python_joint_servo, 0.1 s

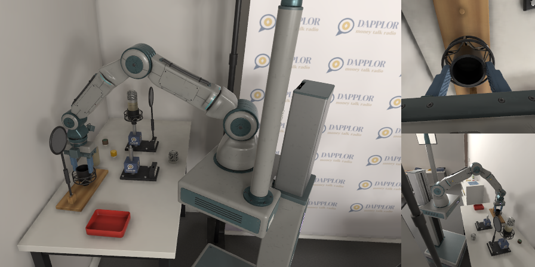R joints -21 58 0 80 1 42 -90, 626 218 93, 0 0 -100, -94 -35 -1, 56. Torso joints 592. Base. Camera -245 837 786, 42 -78 -47, -87 -50 4
arm.servo_j([-0.371, 1.013, -0.006, 1.393, 0.011, 0.730, -1.568])
arm.gripper.move(0.056)
torso.move(0.592)
base.move(0.000, 0.000, 0.000)

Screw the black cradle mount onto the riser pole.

arm.servo_j([-0.371, 1.001, -0.005, 1.398, 0.011, 0.736, -1.568])
arm.gripper.move(0.047)
